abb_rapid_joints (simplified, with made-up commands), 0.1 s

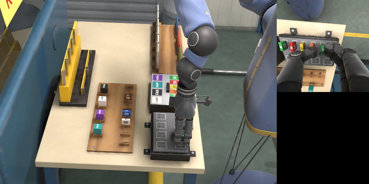R joints 124 -16 -97 109 -63 24 121, 401 346 68, 1 0 -100, -14 99 0, 9, tips 0 -15 175, 15 16 178, -15 16 178. Torso joints 505. Camera 387 1488 1067, 11 -80 -59, -99 -16 3
MoveAbsJ [123.8,-15.9,-97.2,109.4,-63.0,24.3,121.0], v10, fine, tool0;
g_MoveTo 8.5;
Set_thumb [0.0,-15.1,174.9];
Set_index [15.2,16.1,177.7];
Set_middle [-15.2,15.7,178.1];
Set_torso [504.8];

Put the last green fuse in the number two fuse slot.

MoveAbsJ [124.3,-15.6,-96.9,109.5,-62.9,24.8,121.1], v30, fine, tool0;
g_MoveTo 11.4;
Set_thumb [0.0,-17.8,175.3];
Set_index [15.2,15.5,177.5];
Set_middle [-15.2,15.1,177.9];
